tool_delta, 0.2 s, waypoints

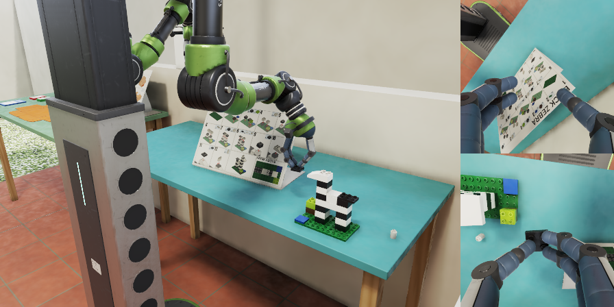R 197 428 1051, -2 100 2, -86 -2 51, 8, tips 0 -11 146, 12 14 147, -12 14 147. L -146 171 1434, 0 100 0, 9 0 100, 50, tips 0 34 145, 12 -33 146, -12 -33 146. Base. Camera 581, -1 35 94, 100 2 0

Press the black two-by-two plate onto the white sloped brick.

R541423433499500511492t500518491i500488495m500486495 L499501500500500500499t500500500i500500500m500500500 B500500500
